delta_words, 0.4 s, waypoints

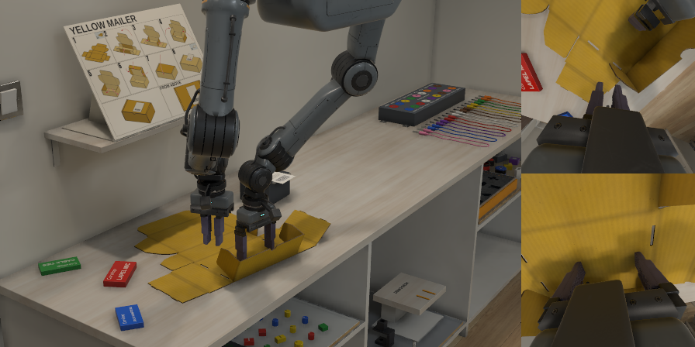R -19 954 1965, 0 100 0, 70 0 72, 93. L -121 856 1827, 0 100 0, 96 0 -29, 20. Base. Camera 969, 0 35 94, 100 1 0

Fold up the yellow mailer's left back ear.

R right 3 down 8 near 2 tipaway 0 open 1 L left 96 down 29 away 23 ccw 36 close 20 B500500500
